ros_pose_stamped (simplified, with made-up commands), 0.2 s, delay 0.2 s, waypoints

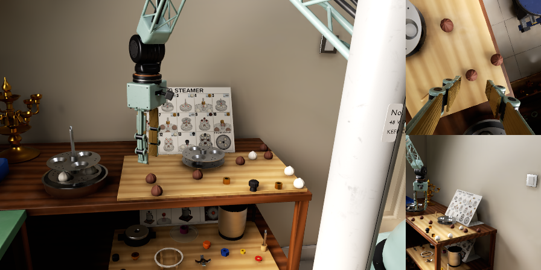R 780 402 125, -1 1 -100, -88 48 1, 60. Camera -272 401 546, 93 -16 -32, -16 -99 3
pose: {position: {x: 0.7801, y: 0.4015, z: 0.1247}, orientation: {x: 0.508, y: -0.861, z: -0.006, w: 0.000}}
gripper: {position: 0.0597}

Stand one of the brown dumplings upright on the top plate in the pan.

pose: {position: {x: 0.7826, y: 0.3963, z: 0.1027}, orientation: {x: 0.509, y: -0.861, z: 0.001, w: 0.001}}
gripper: {position: 0.0603}
